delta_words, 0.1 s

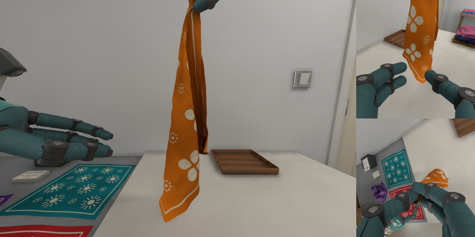R 33 -171 249, -31 87 38, 88 41 -23, 0, tips 0 -4 143, 12 2 144, -12 7 146. L -121 68 187, 79 38 48, 51 2 -86, 26, tips 0 22 146, 12 -21 147, -12 -21 147. Base. Head 0 8. Camera 1084, 0 14 99, 100 0 0

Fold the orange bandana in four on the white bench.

R left 1 up 1 tipnear 2 cw 8 tipleft 3t500510495i500494498m500488495 L right 0t500500500i500500500m500500500 B500500500
